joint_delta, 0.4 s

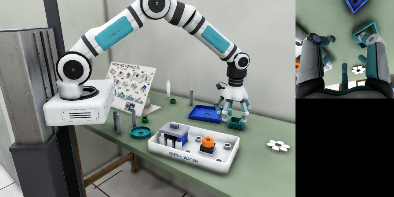R joints -8 50 79 0 52 39, 688 89 80, -1 -1 -100, 86 -51 -1, 86, tips 0 -51 146, 48 -15 146, 30 42 146, -30 41 146, -49 -16 147. Torso joints 689. Base. Camera 310 -798 506, 1 94 -34, 100 -2 -4

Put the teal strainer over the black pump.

R467606330505557548501t500500500i500500500m500500500r500500500l500500500 B500500500
